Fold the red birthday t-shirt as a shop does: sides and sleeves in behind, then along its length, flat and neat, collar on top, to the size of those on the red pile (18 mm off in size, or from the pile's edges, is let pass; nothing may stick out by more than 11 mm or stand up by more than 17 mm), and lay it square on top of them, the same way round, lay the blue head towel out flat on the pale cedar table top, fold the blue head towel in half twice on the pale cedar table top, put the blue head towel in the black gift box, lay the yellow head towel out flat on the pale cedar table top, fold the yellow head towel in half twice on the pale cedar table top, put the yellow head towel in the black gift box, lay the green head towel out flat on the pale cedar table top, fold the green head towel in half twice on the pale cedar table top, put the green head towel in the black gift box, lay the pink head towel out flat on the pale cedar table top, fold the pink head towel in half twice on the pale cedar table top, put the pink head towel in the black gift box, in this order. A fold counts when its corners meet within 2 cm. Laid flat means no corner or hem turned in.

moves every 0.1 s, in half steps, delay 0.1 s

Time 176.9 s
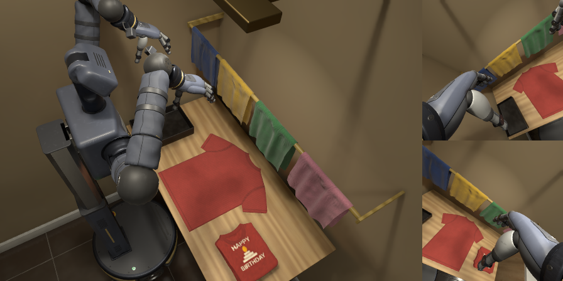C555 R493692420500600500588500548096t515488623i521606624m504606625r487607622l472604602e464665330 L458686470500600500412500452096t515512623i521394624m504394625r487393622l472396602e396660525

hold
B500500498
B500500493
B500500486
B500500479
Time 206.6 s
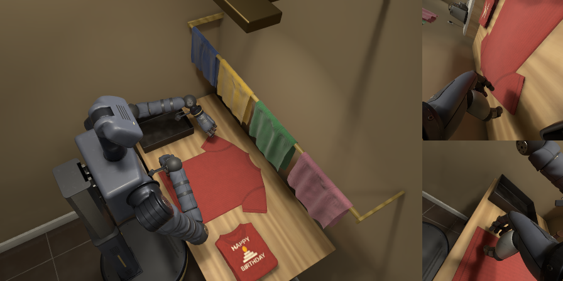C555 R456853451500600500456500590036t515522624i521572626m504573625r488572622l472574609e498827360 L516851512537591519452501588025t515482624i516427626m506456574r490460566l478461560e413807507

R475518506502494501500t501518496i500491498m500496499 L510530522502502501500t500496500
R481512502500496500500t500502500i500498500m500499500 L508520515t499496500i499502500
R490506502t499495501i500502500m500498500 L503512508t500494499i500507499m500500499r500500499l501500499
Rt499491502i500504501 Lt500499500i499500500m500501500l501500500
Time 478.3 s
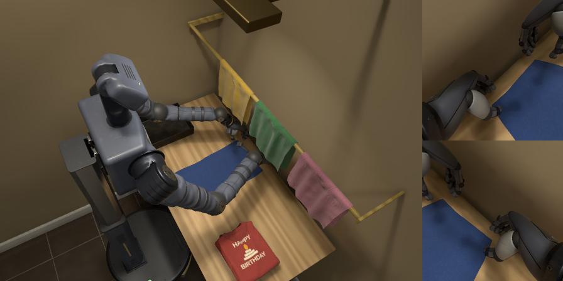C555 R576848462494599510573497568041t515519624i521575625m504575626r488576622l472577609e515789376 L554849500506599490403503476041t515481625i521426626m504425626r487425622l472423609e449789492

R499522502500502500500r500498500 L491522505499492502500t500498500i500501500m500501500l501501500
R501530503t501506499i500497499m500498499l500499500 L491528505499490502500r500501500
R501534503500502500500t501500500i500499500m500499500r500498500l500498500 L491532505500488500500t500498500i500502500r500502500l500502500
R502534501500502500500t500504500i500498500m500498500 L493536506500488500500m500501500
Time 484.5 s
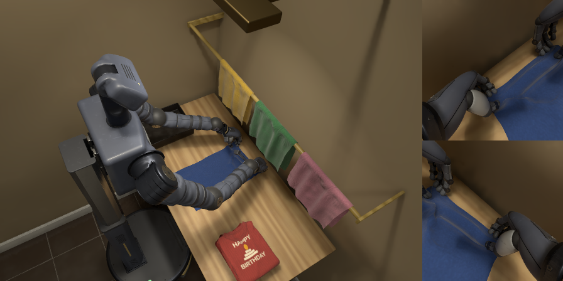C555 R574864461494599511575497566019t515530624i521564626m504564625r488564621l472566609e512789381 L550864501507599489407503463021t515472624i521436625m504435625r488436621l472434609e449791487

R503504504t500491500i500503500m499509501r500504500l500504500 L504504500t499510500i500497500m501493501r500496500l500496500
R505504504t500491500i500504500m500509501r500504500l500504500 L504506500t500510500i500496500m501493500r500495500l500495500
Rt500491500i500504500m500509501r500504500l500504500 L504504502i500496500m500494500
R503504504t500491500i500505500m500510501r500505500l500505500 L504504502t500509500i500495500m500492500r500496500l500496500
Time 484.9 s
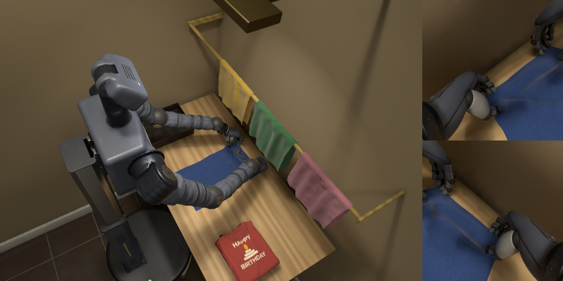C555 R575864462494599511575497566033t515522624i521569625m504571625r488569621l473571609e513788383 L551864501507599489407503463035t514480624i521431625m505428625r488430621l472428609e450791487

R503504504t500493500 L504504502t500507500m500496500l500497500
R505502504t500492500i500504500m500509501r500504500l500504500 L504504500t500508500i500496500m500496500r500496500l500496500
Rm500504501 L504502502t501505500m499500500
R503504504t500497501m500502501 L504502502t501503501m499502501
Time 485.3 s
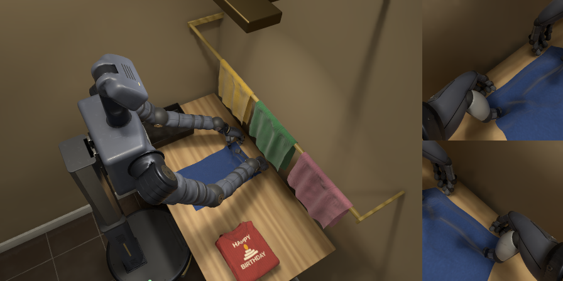C555 R576864462494599510575497566047t515514624i521573626m504579625r488574621l472576609e513788384 L552864501507599489407502463046t514486624i521427625m504423625r488426621l472424609e451790487

Rm500500501 Lt501501501m500502500
R502504501t501502501m500499501 Lt500499501
Rt501504500 Lt500497500m500501500
Rt501505500m501498500 Lt500496500
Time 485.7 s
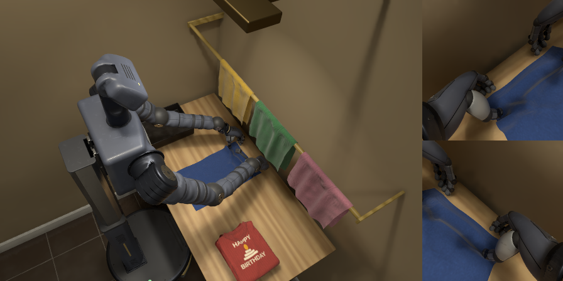C555 R576864463494599511575497566048t515513625i521574626m504578626r488574621l473576609e514787385 L552864501507599489407502463045t515486625i521426626m504426625r488426621l472424609e452790487

Rt500505500m501497500 Lt500496500
Rt500505500 L502504501t500495500
Rm500497500 Lt500495500
R500502500t500504499m499498499 L502502501t500495500
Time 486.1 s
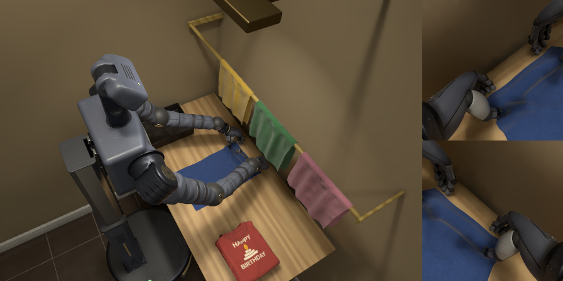C555 R576864463494599511575497566042t515518625i521574626m505575626r488574621l473576609e514787385 L552864502507599489407502463042t515484625i521426626m504426625r488426621l472424609e452790487

R500498500 L502498501t500495500
R500494500 L500494500
R500490500t499500500 L500490500
R498488499499496497500t499499501 L499488497504504500500t500501500
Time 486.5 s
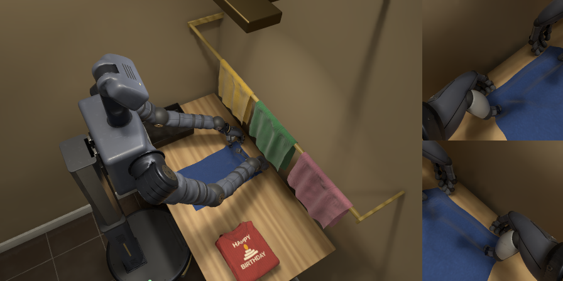C555 R576863463494599510575498566037t515521624i521574626m504574625r488574621l473576609e513788384 L552863502507599489407502463037t515478625i521426625m504426625r488426621l472424609e451790487

R498490499498490495500t500498501 L499488497507510499500
R498492499497488492500 L499492497509512500500t500502500
R500494500497488492500 L501494498509512500500
R498496499496490494500 L501494498509510500500
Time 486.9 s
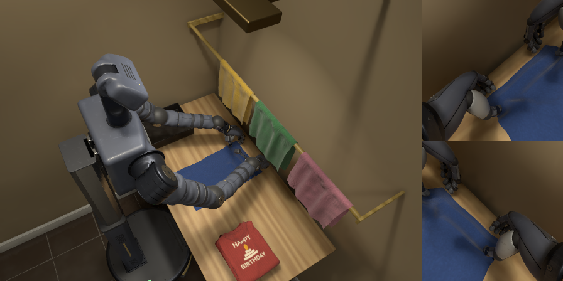C555 R576861462498600508570496571039t515519625i521574626m504574625r488574621l473576609e514788382 L552861501506600494405504470039t515480625i521426625m504426625r488426621l472424609e450790488

R498496499498492495500 L500496500507508499500
R499498497498494495500 L498498499504506500500
R499500497499496497500 L498500499503504499500
R500500500498496499500
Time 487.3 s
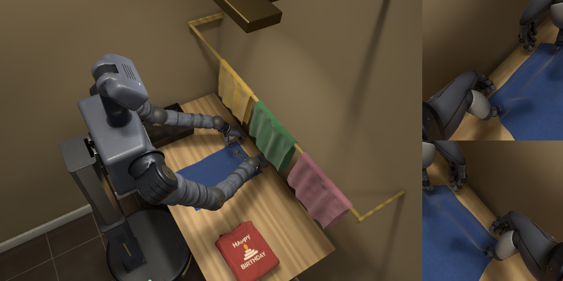C555 R576861462501600507566494575039t515519625i521574626m504574625r488574621l473576609e514788381 L552861501506600498403506475039t515480625i521426625m504426625r488426621l472424609e449790489

hold
R499500502500500500500
hold
hold
R497498496 L496498498500502500500
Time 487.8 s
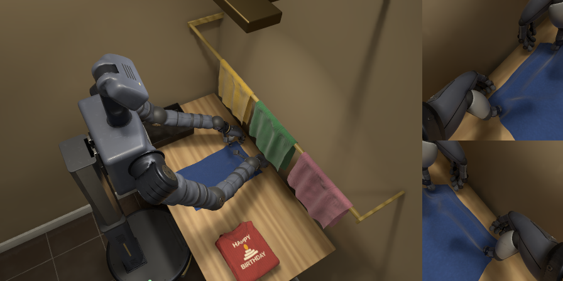C555 R576861462501600506565494576039t515519625i521574626m504574625r488574621l473576609e514788381 L552861501507600499403506476039t515480625i521426626m504426625r488426621l472424609e449791489

R494498495 L495496497
R490498493 L490496498
R490498493501500498500 L491498496502500501500
R494500495 L493502497
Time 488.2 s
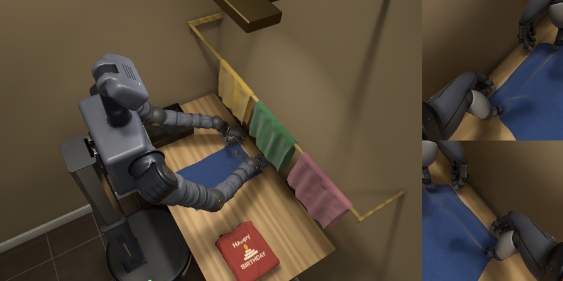C555 R574860461502600506565494576039t515519625i521574626m504574625r488574621l473576609e513790378 L550860501507600499403506477039t515480625i521426625m504426625r488426621l472424609e447791489

R497506496 L496506498
R498512499 L500510500
R499514502 L500514500
R500512500 L500512500
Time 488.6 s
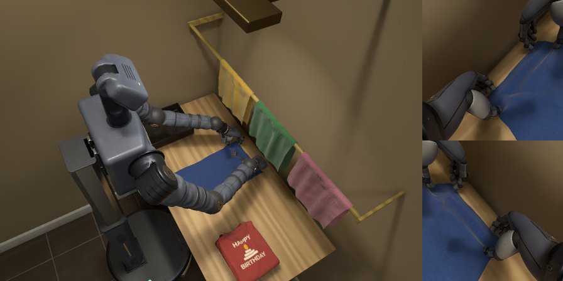C555 R574862460502600507565494576039t515519625i521574626m504574625r488574621l473576609e512790378 L550861501506600499403506477039t515480625i521426625m504426625r488426621l472424609e447792489

R500510500 L501510498
R500506500 L501506498
hold
R498502499
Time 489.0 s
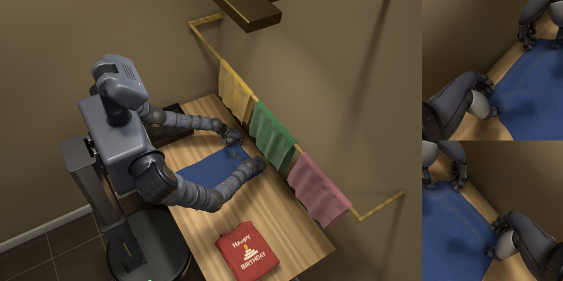C555 R574864461502600507565494576039t515519625i521574626m504574625r488574621l473576609e512789379 L550864500506600499403506477039t515480625i521426625m504426625r488426621l472424609e448791488

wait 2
Rt500500499m500501500
L500502500
R500504500 L500504500
R500504500t500499500 L500508500
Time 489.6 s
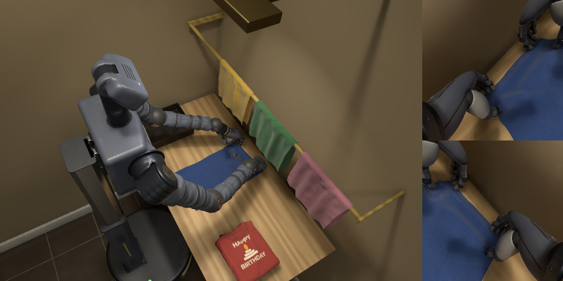C555 R574864460502600506565494576039t515520624i521574626m504574625r488574621l473576609e512790379 L550864500506600499403506477039t515480625i521426625m504426625r488426621l472424609e448791488

R500506500
L499510502
hold
R502508501t500498501
hold
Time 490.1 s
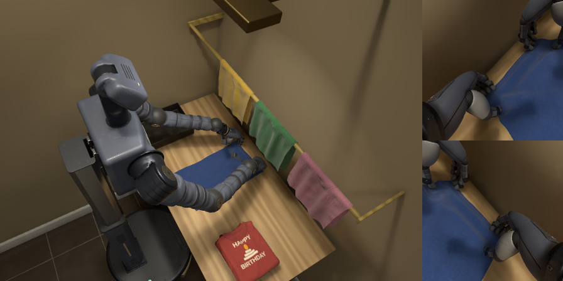C555 R574864460502600507565494576039t515520624i521574626m504575625r488574621l473576609e512789379 L550864500506600499403506476040t515481625i521426625m504426625r488426621l472424609e449791488

hold
hold
R499508497t500501500i500498500r500494500l500494500 L497510501t500496500i500502500m500501500r500506500l500506500
R497508496501500498500t501507499i500495499m500498500 L496510500501500498500t500490498i500505499m500503499
R497508496t501500500i500499500m501500500 L494510499t500498500i500501500m500501500
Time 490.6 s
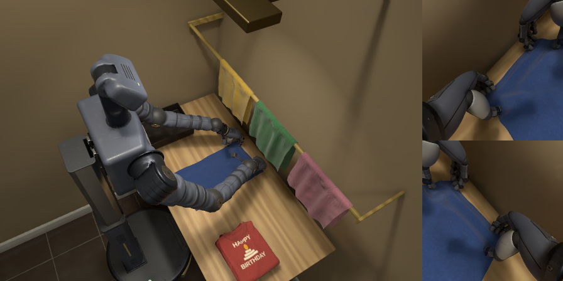C555 R574864460502600507565494576038t515520624i521573626m504575625r488571621l472573609e513789380 L550864500506600499403506477038t515480625i521427625m504427625r488428621l472427609e449791488

R497508496503500499500t501505500i500497500m500499500 L492508498501500498500t501494499i500503500m500502500r500503500l500503500
R498508495503500499500t501511498i500495499m500497499r500499500l500499500 L493508501501500498500t500500501m500503501r500501500l500501500
R496508494t502516497i500491498m500495499 L493508501500500496500t500499500i500502500m500501500r500502500l500502500
R496508494502500496500t501515497i500492498m500495499r500498500l500498500 L494508499t500494499i500504499m500503499r500503500l500502500
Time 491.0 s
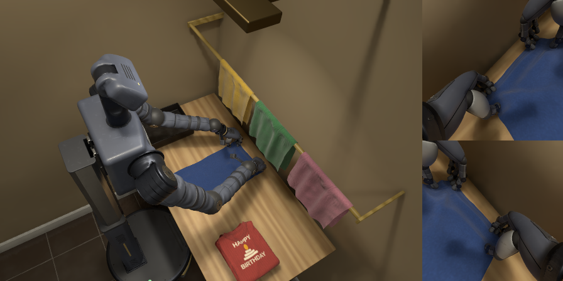C555 R573864459503600508565492576022t516531622i521566624m504571624r488568621l472570609e511791377 L549864500509600500403508477028t515473624i521431625m504430626r488432621l472431609e446793488

Rm500496500r500497500l500497500 L492508498501500498500t501487497i500508498m500504498l500503500
R499504497503500499500t500505499i500496500m500496500r500496500l500496500 L494508499t501486497i500508498m500505499r500502500
Rt500504499i500496500m500496500r500496500l500496500 Lt500504502i500500501m500502501r500499500l501500500
Rm500496500r500496500l500496500 Lt500506502m500499501r500502500l500502500
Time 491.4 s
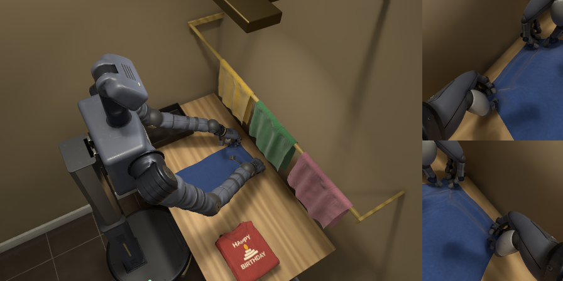C555 R572865459504599509565490576009t516540621i521560624m504567624r488565621l472567609e511792376 L548865500509600500403509477010t516461621i521438623m504434624r488435621l472433609e444793488

Rt500503500i500497500m500496500r500497500l500497500 Lt500500501i500501500m500501500r500503500l500503500
Rt500500501i500499500r500497500l500497500 Lt501492498i500507498m500504499r500504500l500504500
Rt499497502i500501501r500497500l500497500 Lt499509502i500499500m500501500r500498500l500498500
Rt499495502r500497500l500497500 Lt499513503l500496500
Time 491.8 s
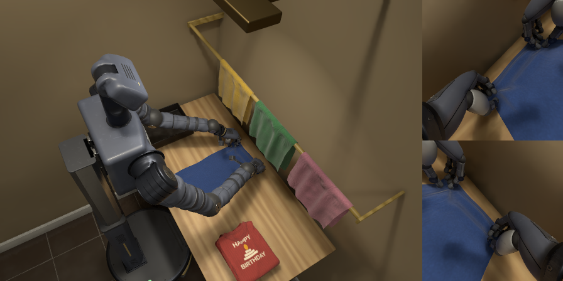C555 R572865459504599509565490576003t516542621i521557624m504563624r488561621l472562609e510792376 L548865500510600500403509477007t516460622i521440624m504436624r488438621l472436609e444793488

R500502500t499494502m500499501 Lt498517504
Rt499494502r500498500l500498500 Lt499514503
Rt499494502i500501500 L497508501t499512502
Rt500494502i500501501 Lt500511501
